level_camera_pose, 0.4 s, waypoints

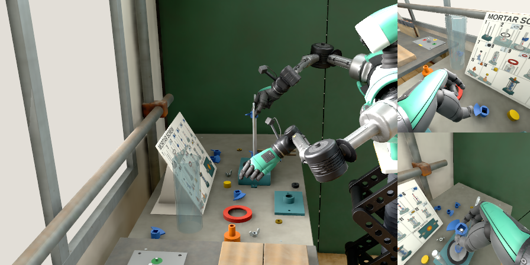R 200 514 1753, -50 86 -6, -13 0 99, 14, tips 16 26 124, 15 66 125, 7 44 64, -10 42 58, -22 41 52. L 143 674 1507, -42 79 44, 72 0 69, 27, tips 15 -18 124, 15 -76 125, 6 -44 74, -10 -40 66, -21 -39 60. Base. Camera 795, -2 32 95, 100 5 0
R550629688450586494487500599014t500500500i500500500m500500500r500500500l500500500 L536669627458579544572500569027t500500500i500500500m500500500r500500500l500500500 B500500500

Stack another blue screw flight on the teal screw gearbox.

R550631688450586494487500599000t501508498i501493498r500499500l501499501 L536669627458579544572500569028r500499500
